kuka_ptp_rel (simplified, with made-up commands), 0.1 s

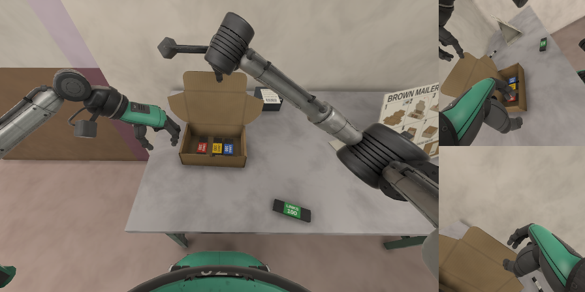R joints 67 19 -57 108 9 -92 59, 572 0 1094, 45 0 -90, 90 -2 45, 31, tips 15 24 124, 24 70 126, 6 70 125, -10 40 66, -22 39 59. L joints 38 59 -30 120 86 -74 -26, 416 164 963, 0 0 -100, -34 94 0, 48, tips 15 -15 125, 24 -78 125, 6 -78 125, -10 -41 66, -22 -40 59. Torso joints 272. Base. Head 0 46. Camera 121 1 1320, 62 0 -78, 0 -100 0

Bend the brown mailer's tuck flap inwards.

R: PTP_REL {A1 -0.47, A2 -0.05, A3 -0.78, A4 -1.47, A5 -0.64, A6 1.70, A7 0.63}
R: GRIP(30.3)
L: PTP_REL {A1 -0.07, A2 0.06, A3 0.06, A4 -0.04, A5 0.08, A6 0.04, A7 -0.10}
L: GRIP(47.9)
